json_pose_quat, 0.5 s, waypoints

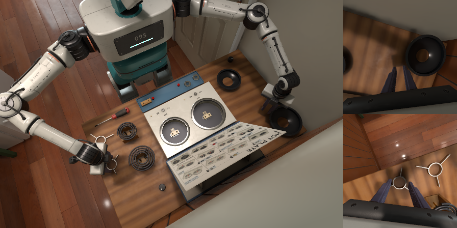R 436 -367 820, 0 0 -100, -89 46 0, 60. L 571 466 844, 8 4 -100, 91 41 9, 23. Base. Camera 710 -153 1809, -34 16 -93, 47 88 -1
{"right": {"position": [0.436, -0.367, 0.820], "rotation": [0.000, 0.519, -0.855, 0.000], "gripper": 0.060}, "left": {"position": [0.571, 0.466, 0.844], "rotation": [0.021, 0.543, 0.839, 0.037], "gripper": 0.023}, "base": [0.000, 0.000, 0.000]}

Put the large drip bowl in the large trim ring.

{"right": {"position": [0.437, -0.367, 0.820]}, "left": {"position": [0.594, 0.492, 0.836], "rotation": [0.026, 0.497, 0.866, 0.044]}, "base": [0.000, 0.000, -0.001]}
